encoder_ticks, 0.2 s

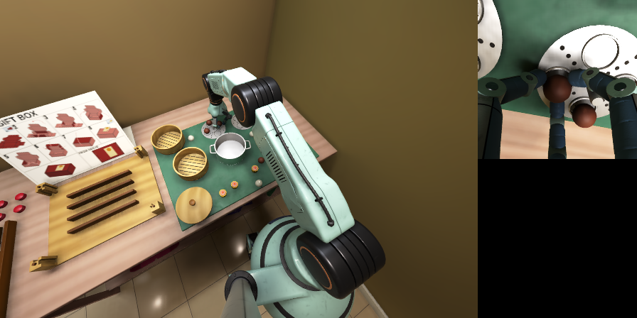R joints -18 64 52 -1 60 -77, 640 209 34, 0 1 -100, -9 100 1, 29, tips 0 -22 147, 19 11 146, -21 12 146. Torso joints 321. Base. Camera 33 199 705, 48 -8 -87, -16 -99 0
1847,2775,2645,2038,2728,1172,29,0,-22,147,19,11,146,-21,12,146,321,0,0,2048

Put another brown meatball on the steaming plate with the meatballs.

1847,2755,2657,2038,2736,1172,53,0,-35,147,32,19,147,-31,18,146,321,0,0,2048
